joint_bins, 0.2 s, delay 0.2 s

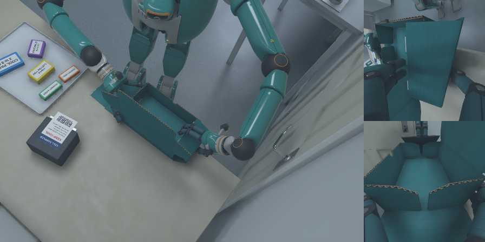R joints 44 38 -50 105 71 -26 65, 455 68 883, 30 89 -34, 95 -31 3, 126, tips 0 -92 134, 12 91 136, -12 89 137. L joints 74 64 -66 57 131 -87 -101, 524 294 923, -17 -64 -75, 20 72 -66, 76, tips 0 51 146, 12 -43 147, -12 -42 147. Torso joints 473. Base. Camera 992 248 1963, -45 0 -89, -34 93 17

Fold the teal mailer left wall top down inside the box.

128 128 128 128 128 128 128 255 128 128 128 128 128 128 128 128 128 130 130 128 135 126 130 135 105 128 113 127 128 139 127 128 139 127 128 128 128 128
